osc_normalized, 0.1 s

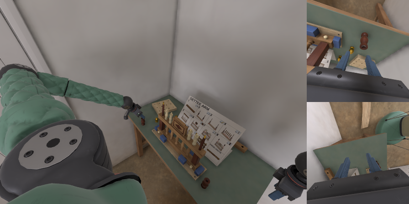R 601 -125 243, 0 0 -100, -99 12 0, 50. L 534 674 138, 52 -4 -86, 7 100 0, 48. Base. Camera 118 69 838, 53 59 -61, 74 -67 0

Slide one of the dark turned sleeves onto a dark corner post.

[0.000, 0.000, 0.000, 0.000, 0.000, 0.000, 0.10, 0.000, 0.014, -0.047, 0.003, -0.002, -0.016, 0.14, 0.000, 0.000, 0.000]
